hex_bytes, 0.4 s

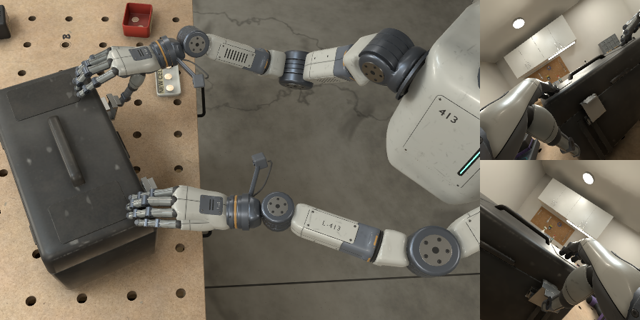R -214 850 663, -64 70 -32, -62 -72 -32, 90, tips 15 -6 124, 21 99 126, 4 100 125, -12 100 122, -28 99 104. L -76 861 411, -70 71 8, 71 70 5, 96, tips 15 12 123, 21 -107 124, 4 -109 125, -13 -108 121, -28 -104 102. Camera 1908, 7 85 52, 100 -9 0

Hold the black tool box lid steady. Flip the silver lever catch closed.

7F68088018008008002148008448018007B88028017C28008017C280080D74084080080080080080080010C8008008008008008007FF8147FA800800800800800800
